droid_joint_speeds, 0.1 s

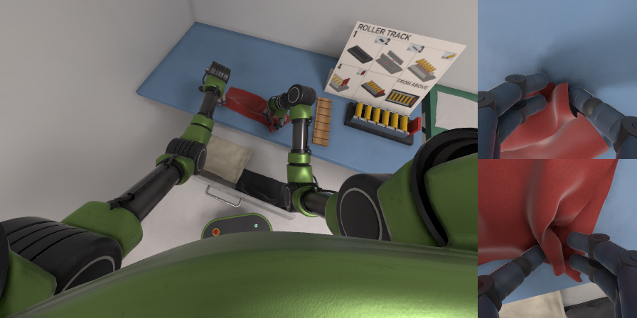R joints 9 11 108 31 -91 133, 558 -240 829, 3 -2 -100, -70 -71 -1, 19, tips 0 -19 146, 12 17 147, -12 18 147. L joints -22 42 56 -24 -63 -139, 741 -10 823, 6 -3 -100, 97 23 5, 19, tips 0 19 146, 12 -17 147, -12 -17 147. Torso joints 541. Base. Head -9 66. Camera 94 -10 1523, 40 -6 -91, -15 -99 0

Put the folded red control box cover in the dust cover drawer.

[0.02, -0.01, 0.02, 0.01, -0.02, -0.01, 0.79, 0.000, 0.000, 0.000, 0.000, 0.011, 0.000, 0.000, 0.009, 0.002, 0.00, 0.00, 0.00, 0.00, 0.00, 0.00, 0.79, 0.000, 0.016, -0.007, 0.000, 0.000, 0.000, 0.000, 0.000, 0.000, 0.000, 0.000, 0.000, 0.00, 0.00, 0.00]
